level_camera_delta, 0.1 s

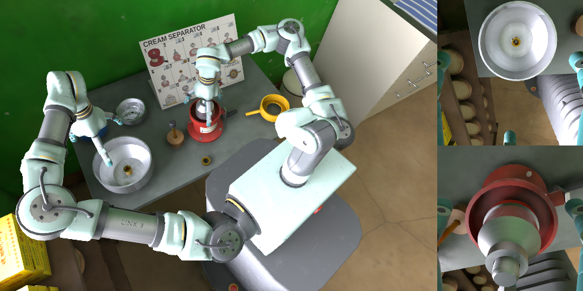R -26 904 667, -6 100 -4, 94 4 -33, 142, tips 0 -80 147, 68 39 148, -68 39 148. L -332 754 426, 0 100 0, 55 0 84, 142, tips 0 82 147, 72 -41 147, -71 -41 147. Base. Camera 1055, 3 88 48, 100 -3 0

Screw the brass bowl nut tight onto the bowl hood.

R500500500t500499500i503502499m498502499 L500500500t500500500i500500500m500500500 B500500500
